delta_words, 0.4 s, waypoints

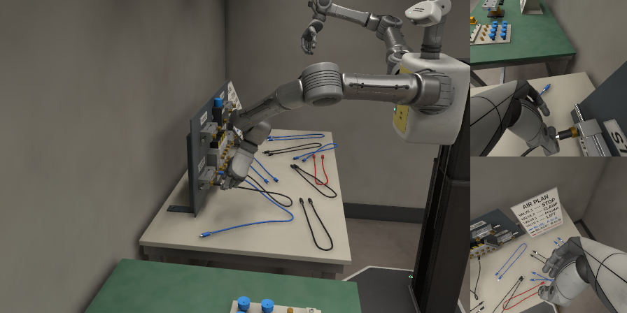R 358 254 2021, 0 66 -75, -51 64 57, 24, tips 15 30 134, 25 71 135, 6 70 135, -11 71 131. L -45 625 1315, -47 79 40, 10 -40 91, 12, tips 17 -31 122, 18 -70 123, 7 -48 74, -11 -45 66. Base. Camera 759, 0 37 93, 100 0 0

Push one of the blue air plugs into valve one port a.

R right 0 open 1t500499499i500500500m500501500 L left 1 down 10 near 75 tipnear 8 ccw 18 tipleft 1 close 1t500501500i500500500m499501506r500501505 B500500500
